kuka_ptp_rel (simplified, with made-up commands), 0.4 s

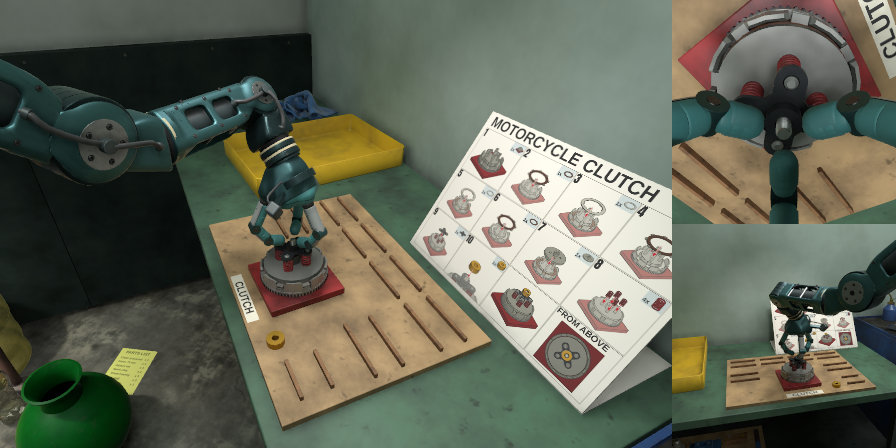R joints 3 42 48 -40 -93 -85, 584 -97 108, 0 0 -100, 15 99 0, 26, tips 0 -22 136, 19 11 136, -18 10 135. Torso joints 831. Base. Camera 101 -453 546, 73 40 -56, 49 -87 1

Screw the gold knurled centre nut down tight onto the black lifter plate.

PTP_REL {A1 2.67, A2 -12.97, A3 27.14, A4 0.50, A5 -1.23, A6 -20.42}
GRIP(36.1)
SET_thumb({thumb_x 0.0, thumb_y -1.8, thumb_z -0.2})
SET_index({index_x 2.0, index_y 1.3, index_z -0.2})
SET_middle({middle_x -2.1, middle_y 2.2, middle_z 0.9})
